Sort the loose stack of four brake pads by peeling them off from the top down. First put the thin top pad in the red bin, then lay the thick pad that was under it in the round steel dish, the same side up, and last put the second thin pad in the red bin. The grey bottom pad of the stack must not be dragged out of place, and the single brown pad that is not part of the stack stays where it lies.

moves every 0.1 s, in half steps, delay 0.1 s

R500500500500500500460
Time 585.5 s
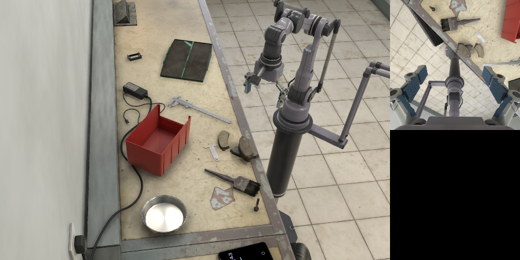C543 R564721526500600501420499560106

R499506504500498500500
R498516511500494500500
R495532524498486500500
R491550535498478500500
R491564541500470500500
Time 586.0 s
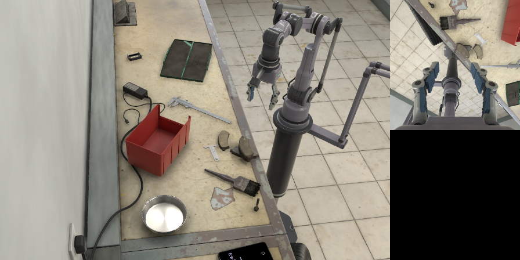C543 R564726529500600500416500554066

R491576543500466500500
R491582543500466500500
R492586539502466500500
R493588532502464502500
R492588528500464502500
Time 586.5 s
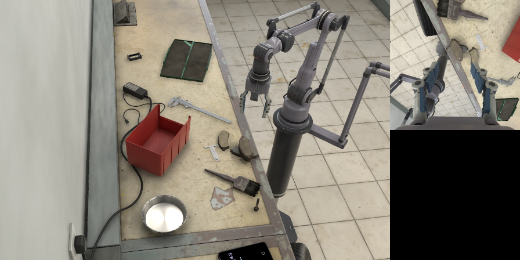C543 R561748540500600500403500526066

R495590524500466500500
R496590519500466500500
R499584513500468500500
R497574507500472500500
R499556504500480502500
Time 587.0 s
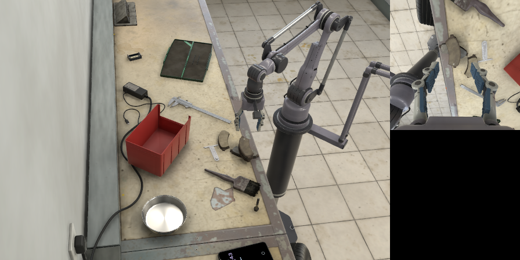C543 R560772545500600500400500494066

R500538502500486502500
R500520500500492500500
hold
R500500500
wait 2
R502506502
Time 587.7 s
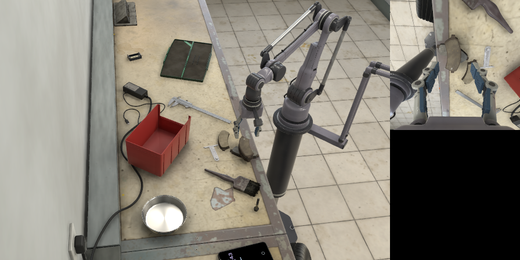C543 R560779545500600500401500485066

R505516503
R507532503
R507546505
R505550505500502500500
R503544503
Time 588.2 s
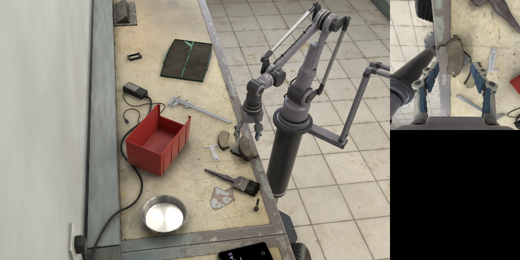C543 R561787546500600500401500485066

R502534500
R500524500
R500516500
R500512500
hold
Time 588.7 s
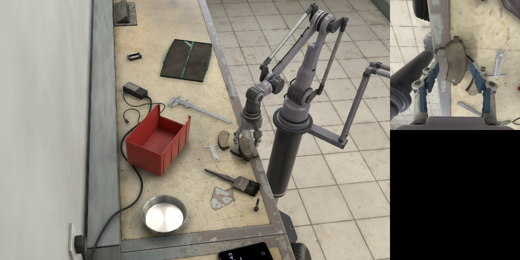C543 R562794546500600500401500486066

R500502500
R500500500502500500460
R500500500500500500460
R500500500500500500460
R500500500500500500460
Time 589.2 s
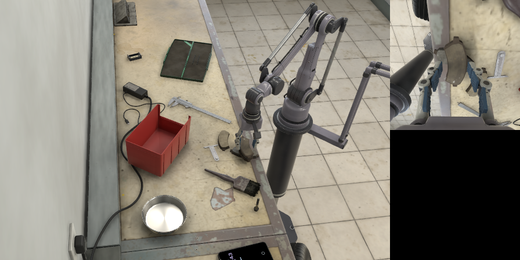C543 R562795546500600500401500486053

R500500500500500500490
R500500500500500500490
R500500500500500500490
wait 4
R500492500
R498482500
R492466502500504500500
R480452500500506500500
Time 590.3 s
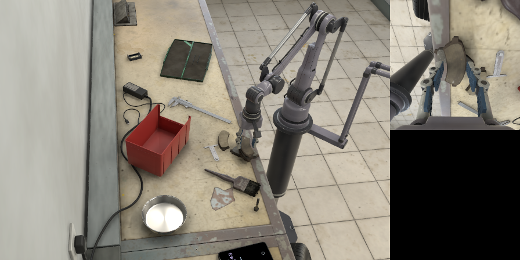C543 R562793546500600500401500486047

R459442501500512500500
R439440501500516500500
R422444501500518500500
R412450501500520502500
R406456502500520502500
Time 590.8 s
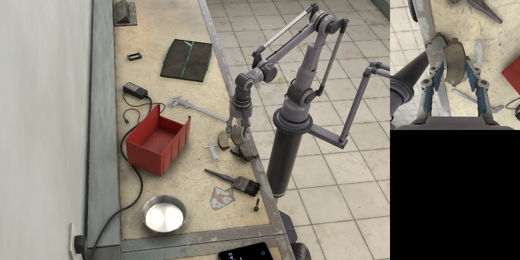C543 R549779547501600499400501498047

R404460503500520500500
R402466501500520500500
R400470502500520502500
R398474502500520502500
R398478502500520500500
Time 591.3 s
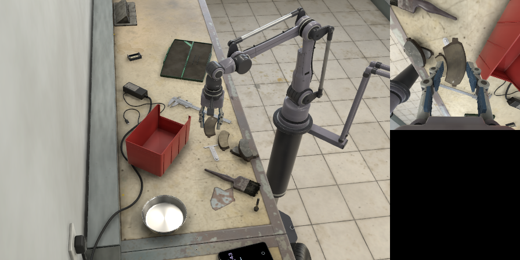C543 R523768547500600500401500516047

R398484502500520500500
R396490503500520502500
R396496503500520502500
R398502502500520502500
R410510502500518502500
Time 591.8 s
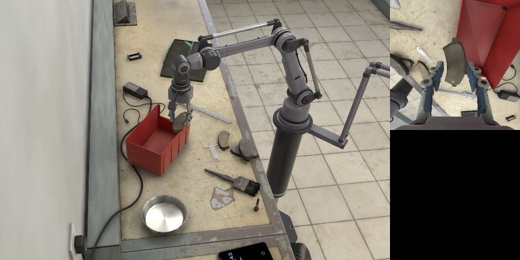C543 R498764547501600500406500533047

R426514500500516500500
R449514501500512500500
R467512501
R485506499498502502500
hold
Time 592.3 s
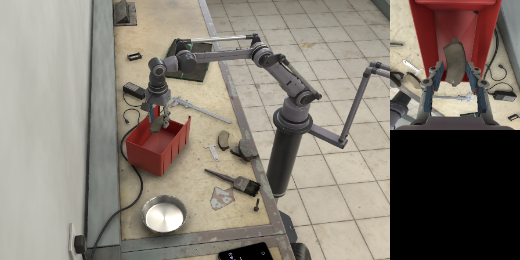C543 R478767548501600500411500546047

R500498500
hold
R500502500
R504512499
R507526496
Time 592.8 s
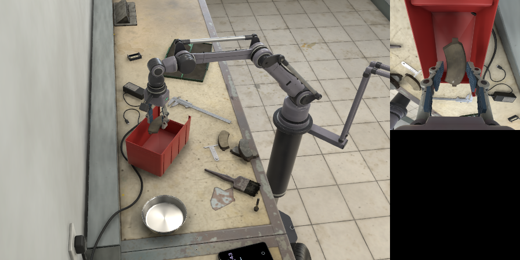C543 R477768548500600500411500546047

R507554496
R505578497
R504592499
R502594500
R500582500
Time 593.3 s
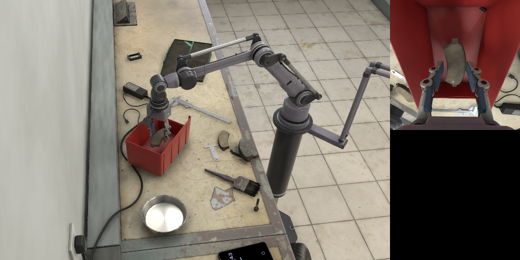C543 R479787547500600500411500546047

R500562500
R500544500
R500530500
R500518500
R500510500
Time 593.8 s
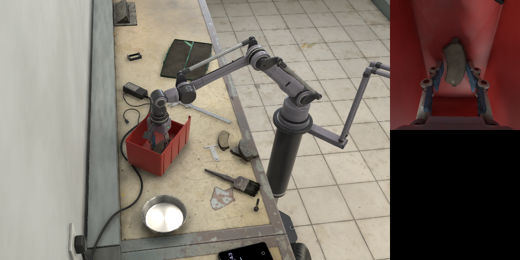C543 R479801547500600500411500546047

R500504500
hold
hold
R500502500502500500519
hold
hold
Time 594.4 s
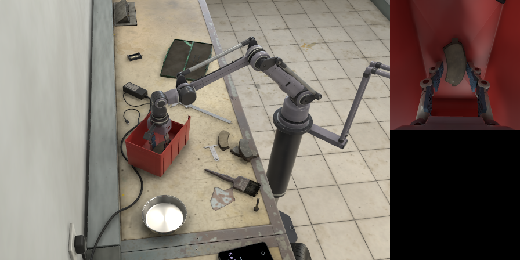C543 R479802547500600500411500546053

hold
R500492500
R500478500
R500454500
R500426500
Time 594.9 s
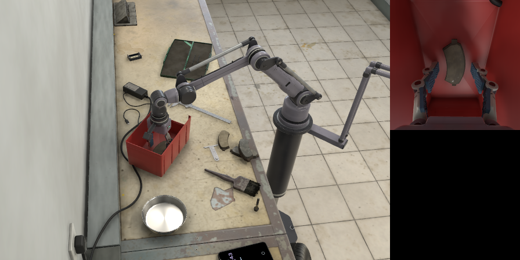C543 R479800547500600500411500546067

R500404500
R500394498
R508392500498498500500
R523398501498494500500
R549418501497488503500
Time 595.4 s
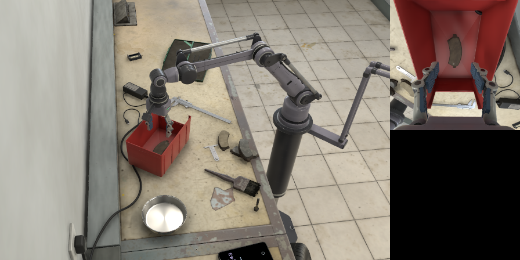C543 R479775547500600500411500546067

R582450500493482504500
R603478502491478504500
R610496504493478504500
R612506504492478502500
R612514504492478502500
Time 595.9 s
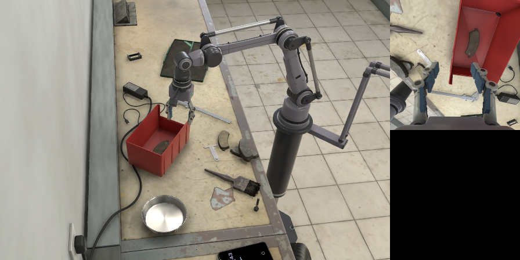C543 R501763548497600494405499531067

R611518502492478500500
R610522504492478500500
R607526503492478500500
R607532503492478500500
R607536503492478500500
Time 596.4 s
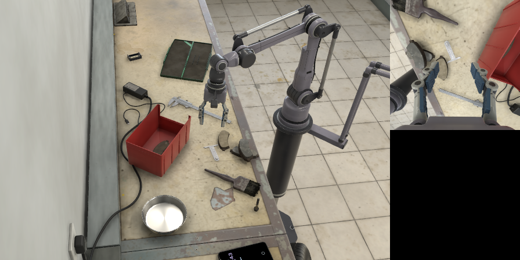C543 R530769549498599486401499511067

R603540504491478498500
R595544503491478498500
R580548503493480497500
R560544501494486499500
R533534501496490499500
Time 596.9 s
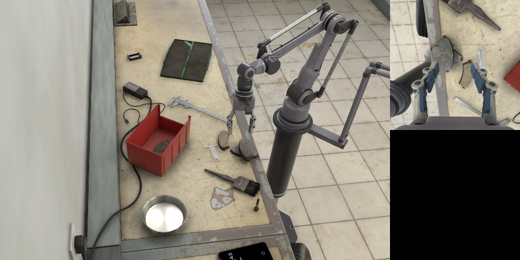C543 R557781550502598478400500491067

R515522501498494498500
hold
R500502500
hold
hold
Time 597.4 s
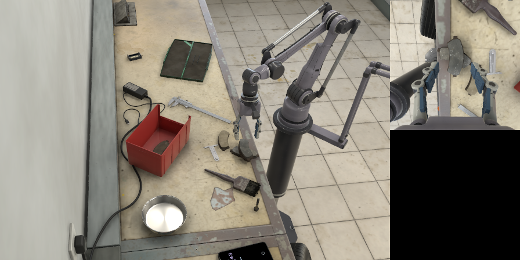C543 R561786550503597476401500486067

R501510496
R502522489
R501534487
R502540491
R501536496
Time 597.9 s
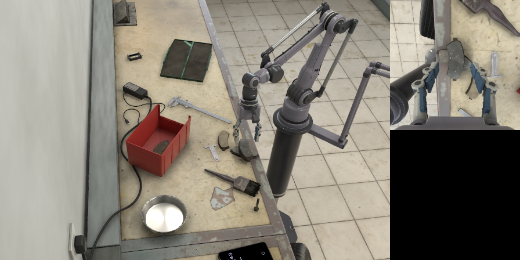C543 R561790548503597476401500486067

R500526498
R500516500
R500510500
R500506500
R500502500
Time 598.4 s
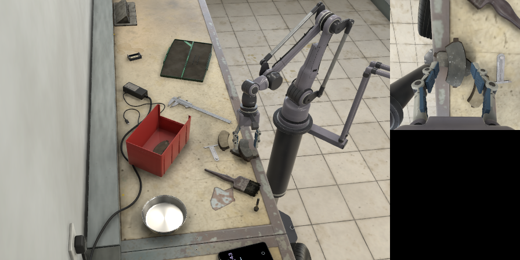C543 R562797547503597476401500486067

hold
R500500500500498500460
R500500500500498500460
R500500500500500500460
R500500500500502500460
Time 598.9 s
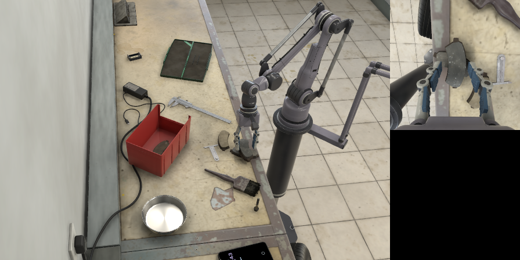C543 R562797547503597476401500485045

R500500500500500500490
R500500500500500500490
R500500500500500500490
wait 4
R500490500
R498478498
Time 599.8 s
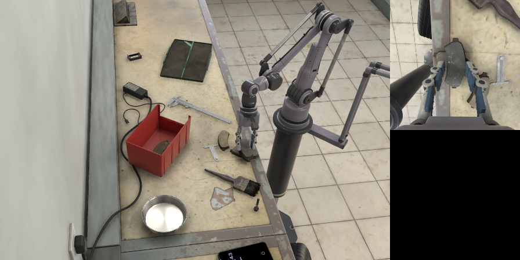C543 R562797547503597476401500486042

R490462490500504500500
R479450478500510500500
R462446459500516500500
R446448442500520500500
R433454431500524498500
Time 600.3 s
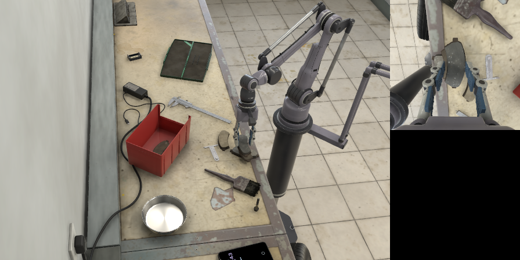C543 R557787543501597476400500493042

R428462426498524498500
R425470422498524500500
R425474422498524502500
R423480421500526500500
R423484421500526500500
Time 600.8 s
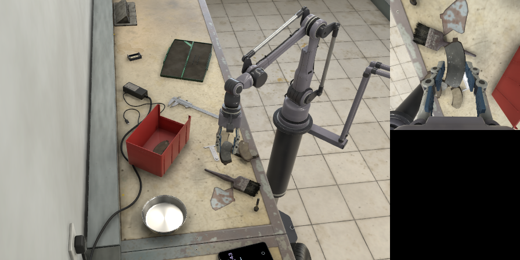C543 R540778525497597476401500513042

R423490421498524500500
R423494421498524500500
R423498421498524500500
R425504420498524502500
R423510421498526502500
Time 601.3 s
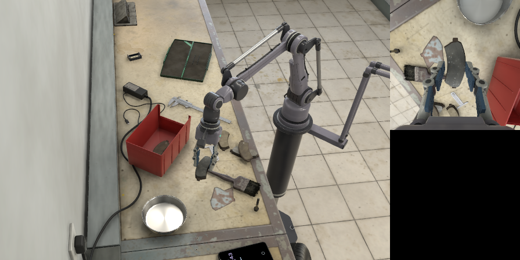C543 R517775501492597478407501537042

R423516421500526500500
R425522422500524500500
R428530426498524502500
R436536434498522502500
R447538446498518500500
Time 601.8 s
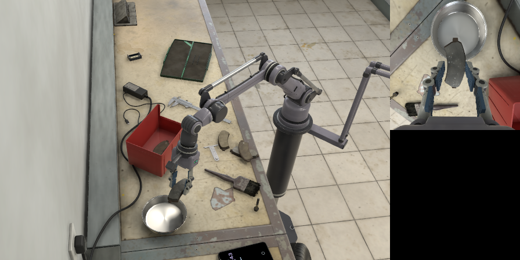C543 R497780480486597481419500558042

R463530463497514503500
R476522477495510505500
R489510488495504505500
R497502497
R500498500
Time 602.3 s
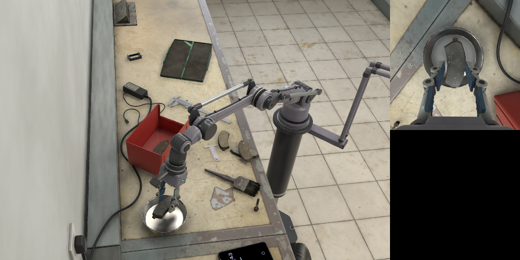C543 R488787471482596480426500567042

hold
R500500500
R499508496
R498518492
R498528490
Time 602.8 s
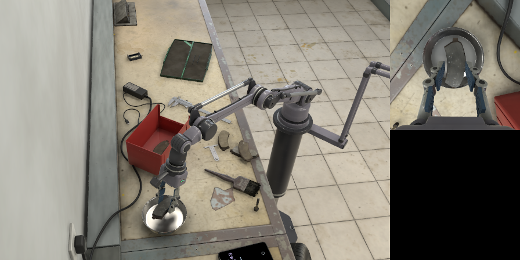C543 R487788470481596480426500567042

R498536492
R499534496502500498500
R500524500
R500514500
R500510500
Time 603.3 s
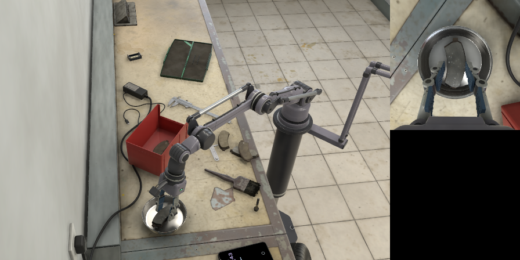C543 R487796469482596480426500567042

hold
hold
hold
R500500500
R500504500
R500498500
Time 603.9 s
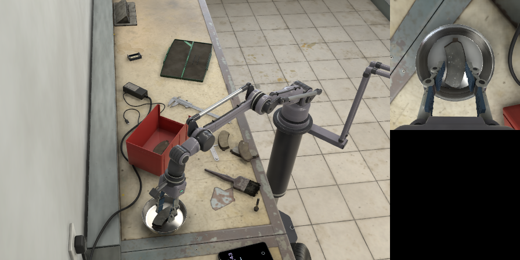C543 R487798469482596480426500567042

hold
hold
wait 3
R500498500500500500524
R500500500
hold
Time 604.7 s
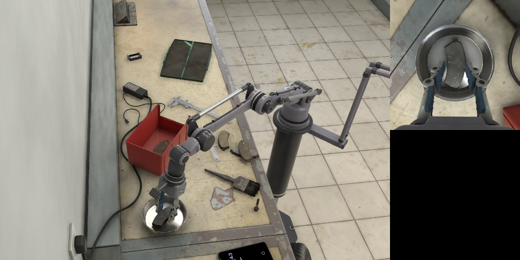C543 R487798469482596480426500567044

hold
hold
R500492500
R500476500
R500450502498500502500
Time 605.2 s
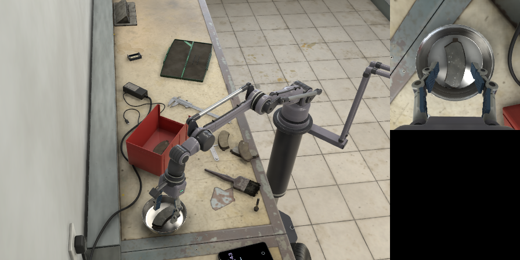C543 R487797469482596480426500567067

R505426505497500505500
R524426525500492500500
R553444552508482492500
R569464573512476489500
R577476577510474492500
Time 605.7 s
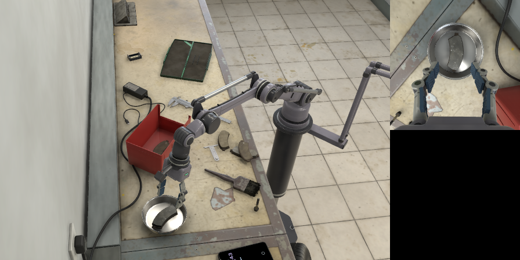C543 R493781475484597481422500562067

R578486581509474494500
R579492581507474496500
R579496581507474496500
R578498581507474496500
R578500581507476496500
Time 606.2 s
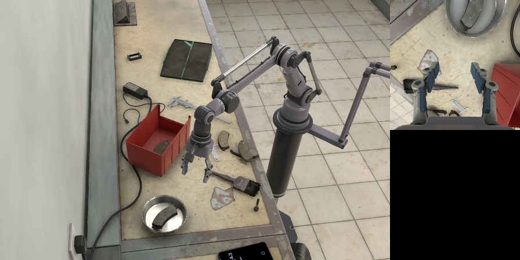C543 R514778496493599485409500541067

R578502581507476496500
R578504581509474496500
R577508579510474498500
R578510581508474498500
R578512581508474498500
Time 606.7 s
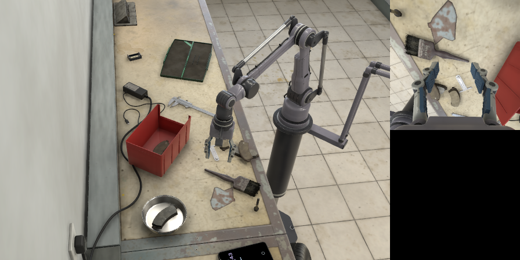C543 R535779518498600491402500519067

R578516581508474498500
R577520577508474498500
R571524572508476498500
R561528564508478500500
R545530547506484501500
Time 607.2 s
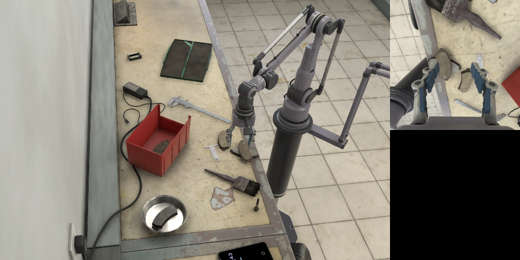C543 R555784539500600497400500495067

R526528527504490499500
R511518512502494500500
hold
hold
R500500500
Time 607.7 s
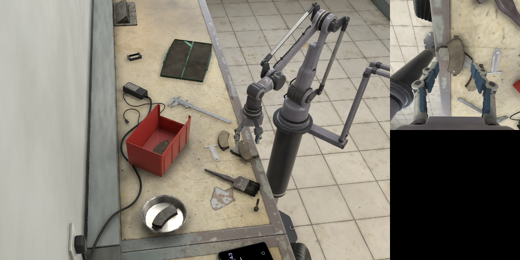C543 R562790546500600500401500486067

hold
R500502500
R500512500
R498524500
R498534500
R500536500
R500532500
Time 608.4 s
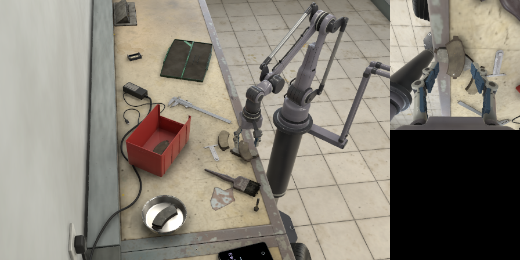C543 R562794546500600500401500486067

R500524502
R500514500
R500508500
R500504500
hold
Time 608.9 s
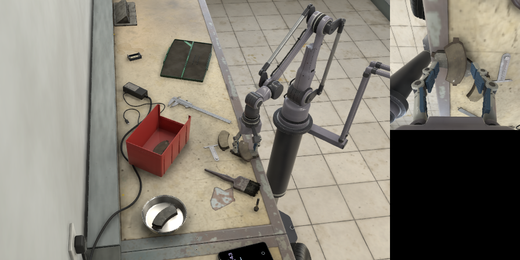C543 R562800546500600500401500486067

R500500500500500500460
R500500500500500500460
R500500500500500500460
R500502500500500500460
R500500500500500500490
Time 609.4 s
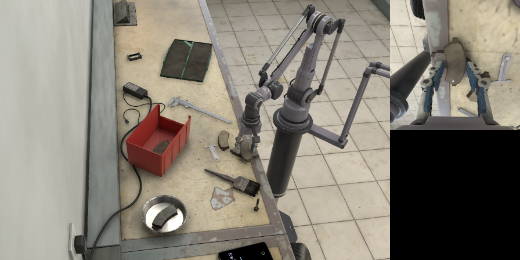C543 R562800546500600500401500486047

R500500500500500500490
R500500500500500500490
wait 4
R500492500
R498480500
R494464499500504500500
R485448499500508500500
R467434499500512500500
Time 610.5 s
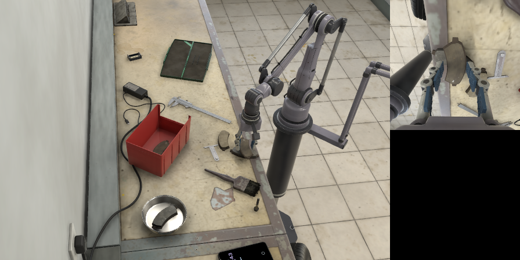C543 R561795546500600500401500488047

R449428501500516500500
R431430501500518500500
R418436500500520500500
R410444502502520500500
R406450501502520500500
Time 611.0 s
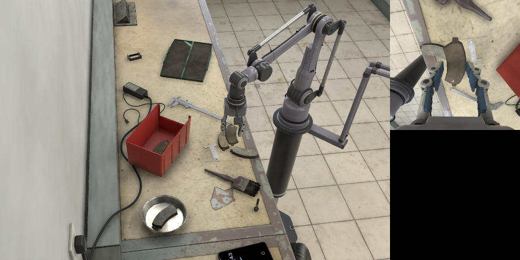C543 R544776546501600500400501504047

R402456501500520502500
R400462502498520502500
R398468502500520502500
R398474500500520502500
R398480500500520502500
